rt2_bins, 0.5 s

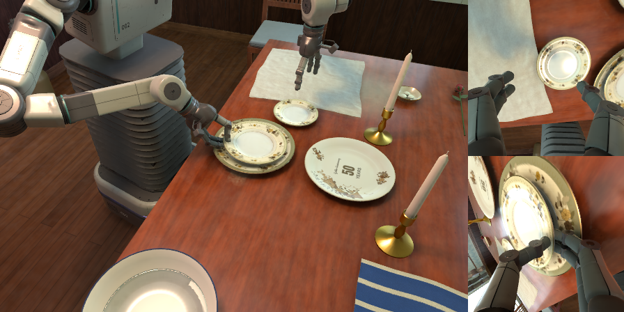R 569 -164 44, 53 38 -76, -61 -45 -65, 0, tips 0 -1 142, 12 13 146, -12 13 146. L 672 153 127, 0 0 -100, 0 -100 0, 100, tips 0 59 146, 12 -58 147, -12 -59 147. Camera 992 -799 714, -38 61 -70, 85 53 0

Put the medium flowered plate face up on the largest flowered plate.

0 128 129 126 119 143 128 255 128 128 129 128 126 127 128 127 127 128 128 128 128 128 128 53 128 128 128 128 128 128 128 128 128
